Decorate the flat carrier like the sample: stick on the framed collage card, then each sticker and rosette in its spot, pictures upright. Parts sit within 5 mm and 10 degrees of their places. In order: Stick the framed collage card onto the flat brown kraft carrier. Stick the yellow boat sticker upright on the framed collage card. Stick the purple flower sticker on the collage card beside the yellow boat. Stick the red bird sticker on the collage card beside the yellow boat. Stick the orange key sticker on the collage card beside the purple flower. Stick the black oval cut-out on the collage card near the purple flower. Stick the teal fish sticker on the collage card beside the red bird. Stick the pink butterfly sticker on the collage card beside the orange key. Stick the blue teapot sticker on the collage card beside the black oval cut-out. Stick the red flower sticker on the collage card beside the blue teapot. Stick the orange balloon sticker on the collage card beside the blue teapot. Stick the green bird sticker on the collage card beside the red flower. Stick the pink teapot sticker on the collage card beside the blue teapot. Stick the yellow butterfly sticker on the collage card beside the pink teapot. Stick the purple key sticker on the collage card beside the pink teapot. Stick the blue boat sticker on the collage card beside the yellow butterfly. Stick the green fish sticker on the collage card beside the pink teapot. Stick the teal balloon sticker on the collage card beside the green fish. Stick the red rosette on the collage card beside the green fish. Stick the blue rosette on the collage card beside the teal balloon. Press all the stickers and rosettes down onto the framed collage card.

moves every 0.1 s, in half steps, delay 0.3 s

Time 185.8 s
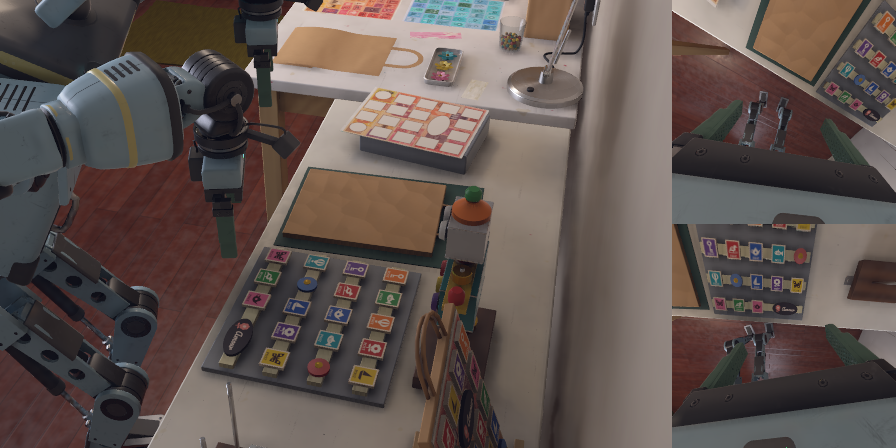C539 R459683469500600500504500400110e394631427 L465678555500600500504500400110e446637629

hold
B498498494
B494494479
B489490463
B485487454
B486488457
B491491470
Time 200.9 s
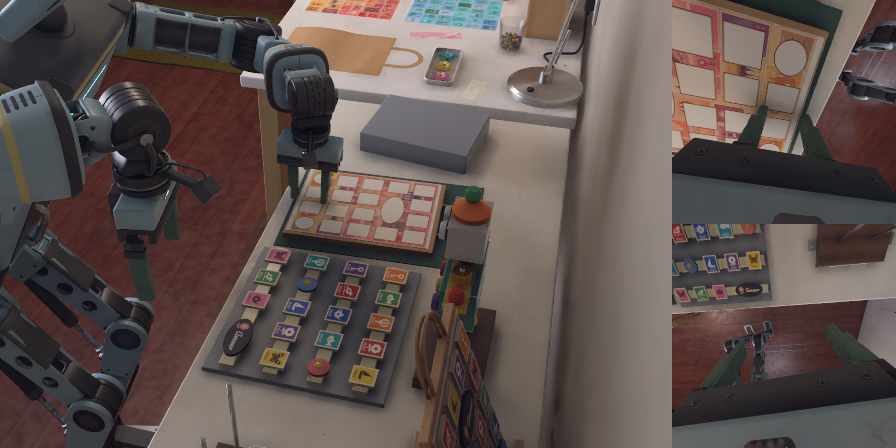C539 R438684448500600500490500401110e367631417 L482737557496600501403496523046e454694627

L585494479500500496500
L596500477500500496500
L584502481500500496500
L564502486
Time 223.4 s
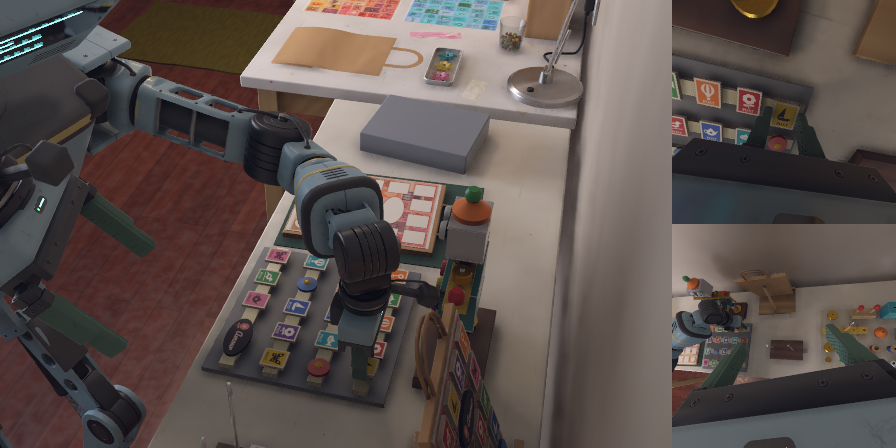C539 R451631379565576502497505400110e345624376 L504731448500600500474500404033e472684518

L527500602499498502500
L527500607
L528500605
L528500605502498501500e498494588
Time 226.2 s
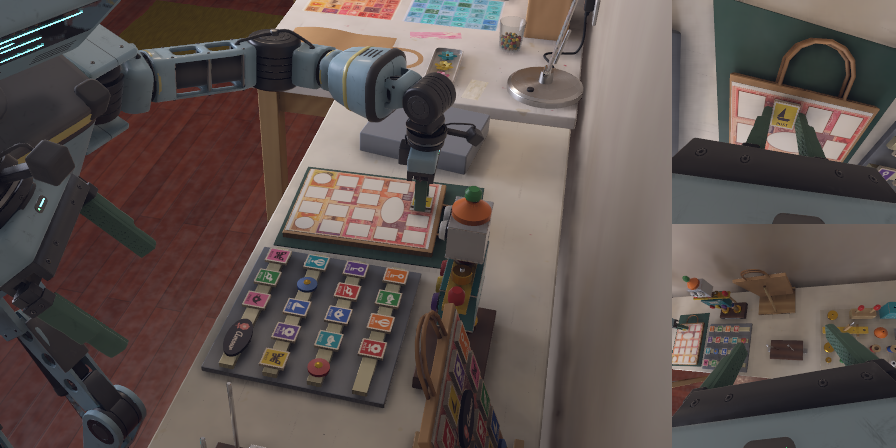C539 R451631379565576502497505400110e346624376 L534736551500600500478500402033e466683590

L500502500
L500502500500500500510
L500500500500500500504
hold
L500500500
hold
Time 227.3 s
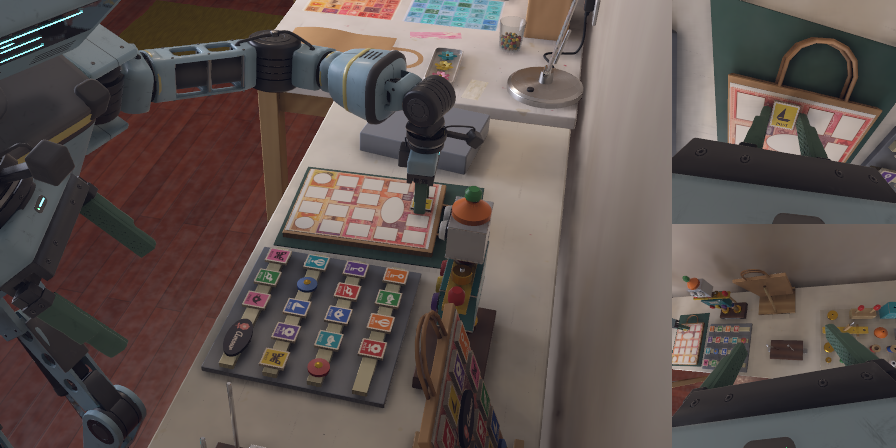C539 R451631379565576502497505400110e345624376 L534737551500600500478500402037e466684590

L480462470
L465474453500500500503
L452488432500502500500
L441496419
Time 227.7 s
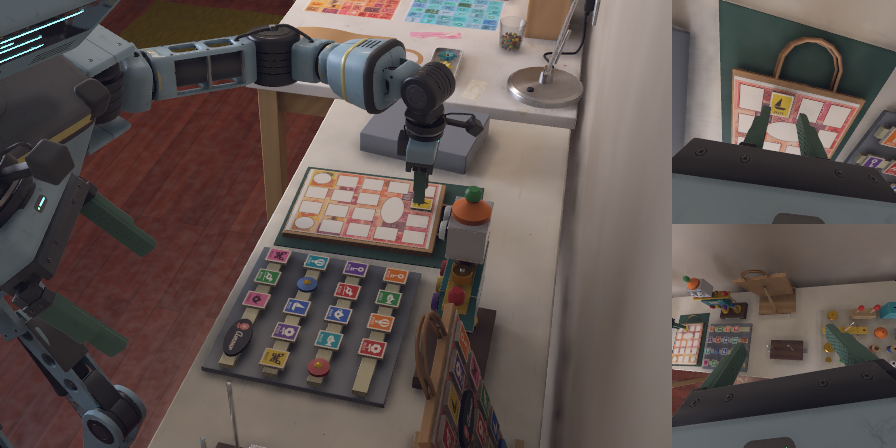C539 R451631379565576502497505400110e345624376 L532729549500600500478500402037e466681590

L437500413
L438502416
L440502416499502502500e513502473
L441500419
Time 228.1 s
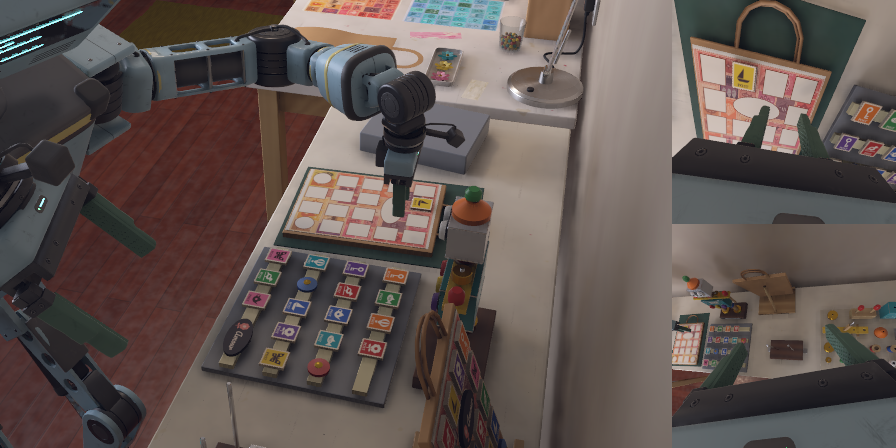C539 R451631379565576502497505400110e345624376 L521726534501600500477500403040e467681589

L439500418500502500503
L440500416
L440500416
L438500416
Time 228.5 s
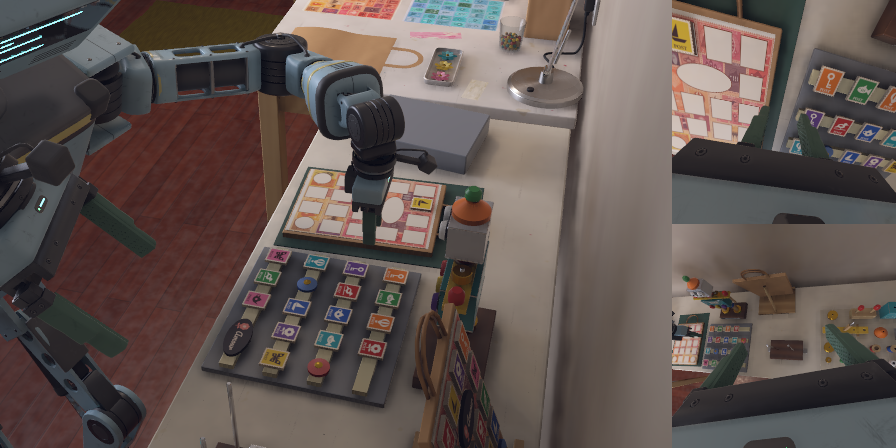C539 R451631379565576502497505400110e346624376 L508727516500600500476500403040e470682584

L437500413499502502500e517504438
L438500414
L440500416498502499503
L439502418
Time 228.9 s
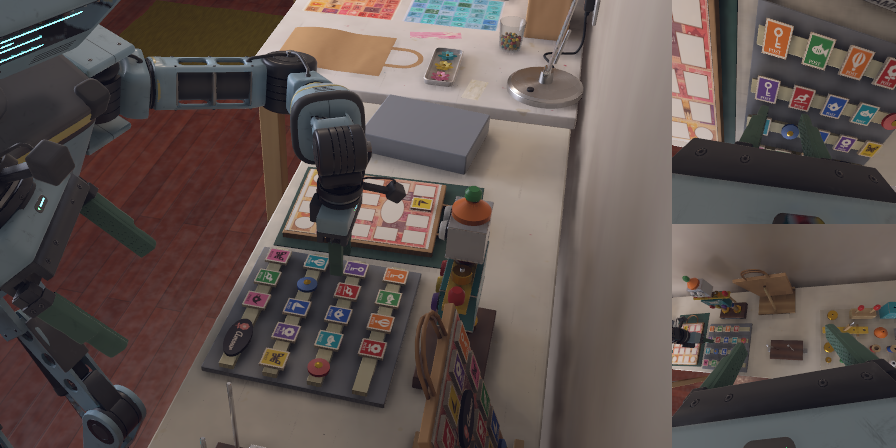C539 R451631379565576502497505400110e345624376 L494727497500600500475500403043e474685572

L443504424
L452504434
L466506456
L482508475
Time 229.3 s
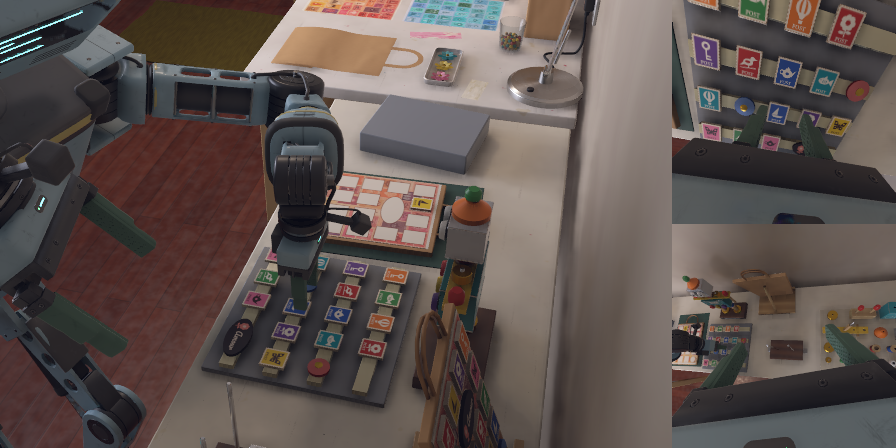C539 R451631379565576502497505400110e346624376 L481727478500600500474500403046e476686557

L493506491
hold
hold
hold
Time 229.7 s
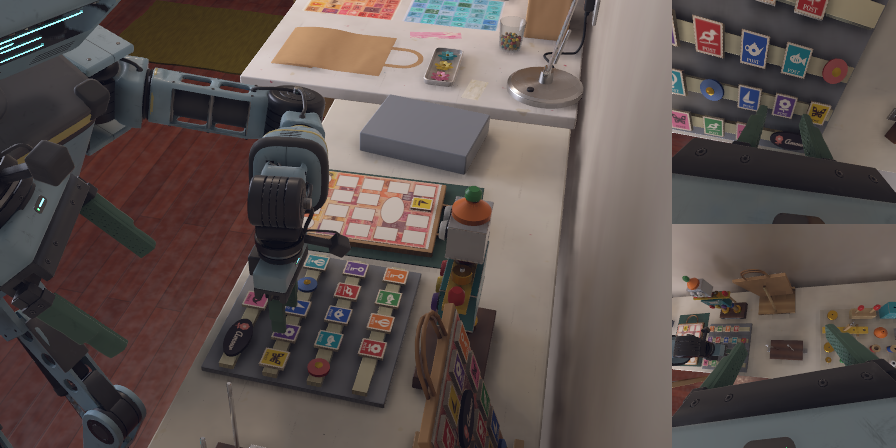C539 R451631379565576502497505400110e346624376 L475728470500600500474500403046e477688546

L502514501500502500500e500496504
L502528501e498504504
L502530501
L499530502
L500520500
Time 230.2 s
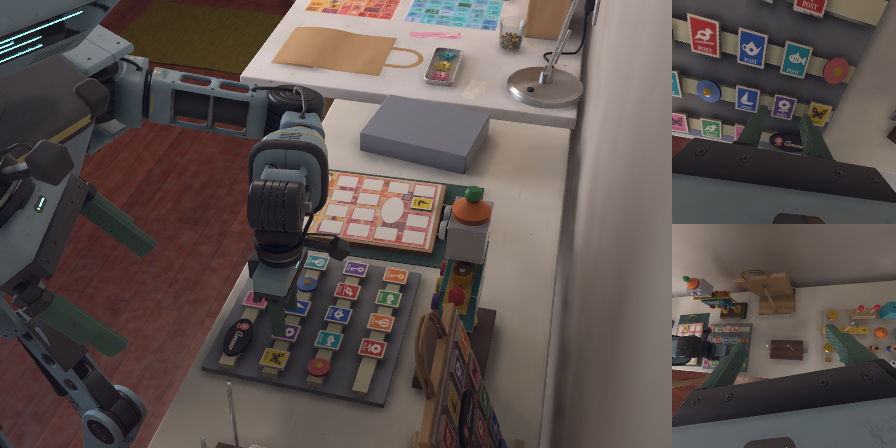C539 R451631379565576502497505400110e345624376 L475729470500600500474500404046e477688546

L500512500
L500506500
hold
hold
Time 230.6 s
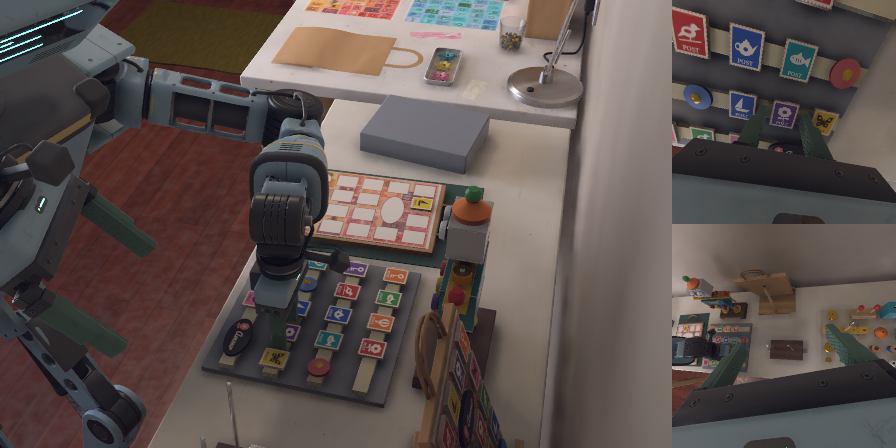C539 R451631379565576502497505400110e345624376 L475736470500600500474500404046e476691547

L500500500500500500483
hold
hold
hold
hold
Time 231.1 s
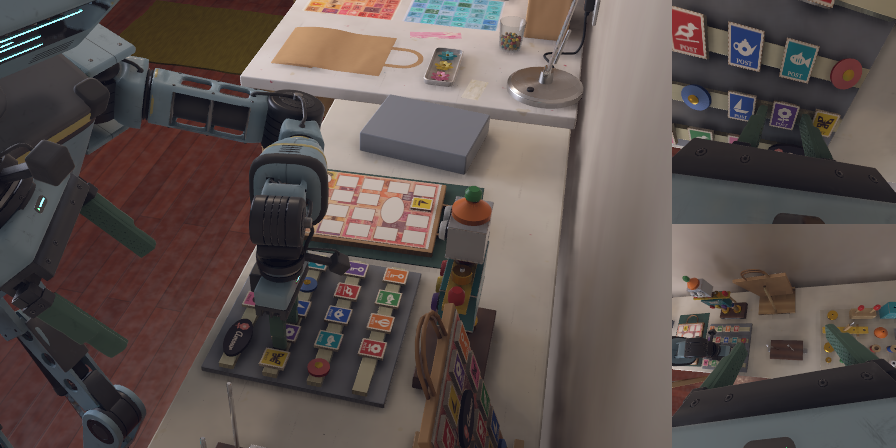C539 R451631379565576502497505400110e345624376 L475736470500600500474500404039e476691547

L500500500500500500494
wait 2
L500490500
L502480501
L506468507
L515462517
L532470537
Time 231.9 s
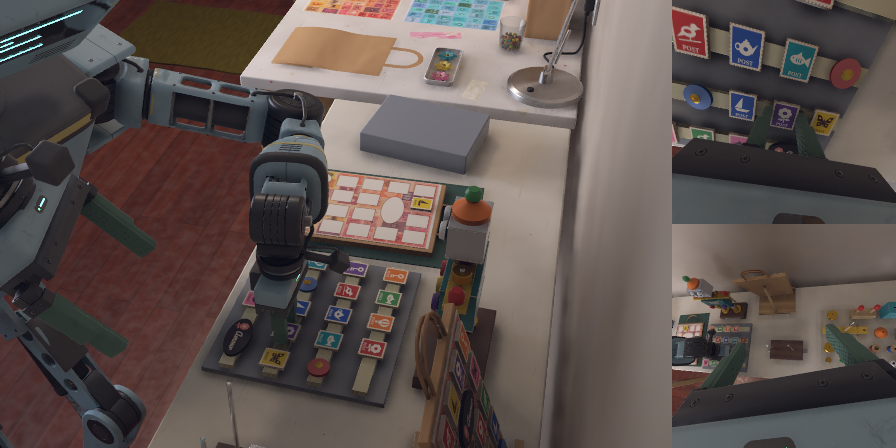C539 R451631379565576502497505400110e345624376 L475735470500600500473500404033e476691547

L550484558
L559494572499498502500
L563498578
L566500580502498501500e492486566
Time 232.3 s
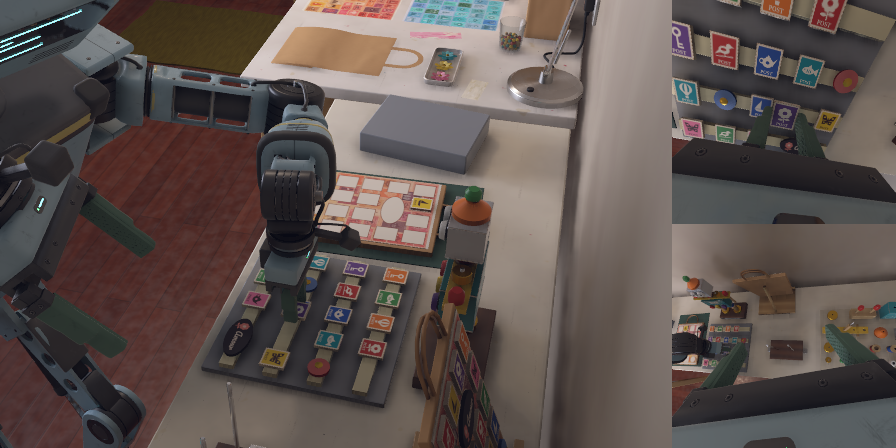C539 R451631379565576502497505400110e345624376 L480728476500600500473500404033e477688551

L564500576e491484559
L565500579501498498500
L566500580
L566500580500498500500
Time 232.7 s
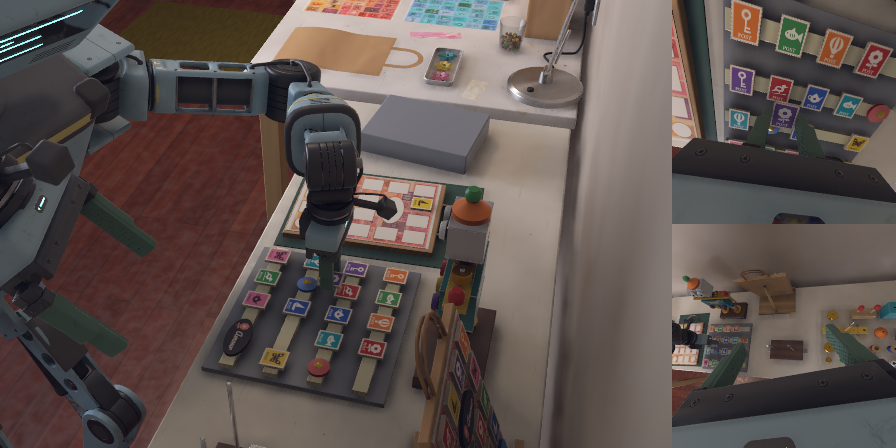C539 R451631379565576502497505400110e345624376 L494728493499600500475500403033e475686565

L564500576
L564500576
L566500580501498498500
L568500582e492486525
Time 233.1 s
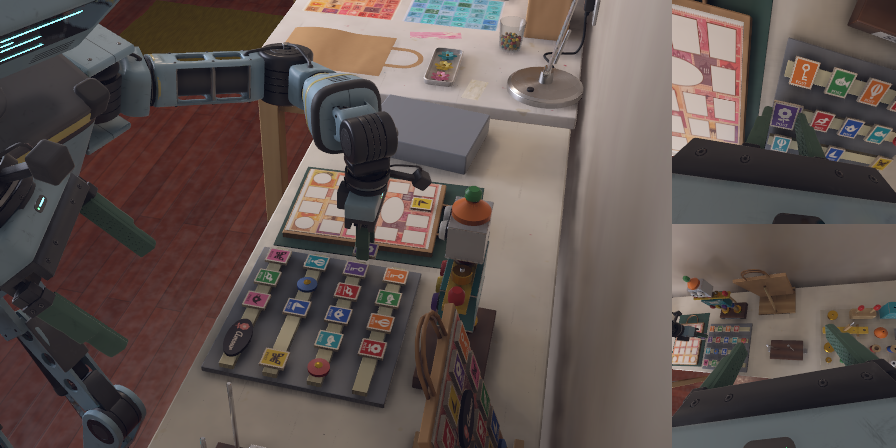C539 R451631379565576502497505400110e345624376 L508728510500600499476499403033e472684577

L565502579502498501500
L558504570
L546510556
L530512536
